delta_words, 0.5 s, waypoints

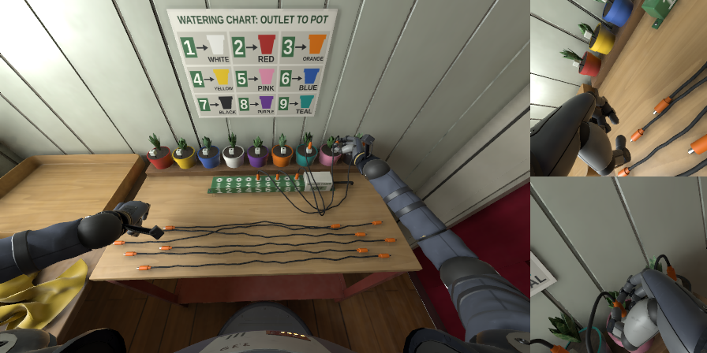R 289 451 590, -63 41 66, 68 -12 72, 1, tips 20 35 106, 19 57 108, 7 45 63, -10 43 56, -22 42 51. L -405 536 272, -36 93 1, 3 2 -100, 10, tips 18 -29 107, 18 -64 108, 6 -43 74, -10 -40 66, -22 -39 60. Base. Head 0 48. Camera 592, 0 74 67, 100 0 0

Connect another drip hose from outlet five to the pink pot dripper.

R down 9 tipright 1 close 1t500518489i503483489m500500500r500500501l500500500 L right 1 away 1 tipaway 0 open 1t501500500i501500500m499500500r500500500l500500500 B500500500
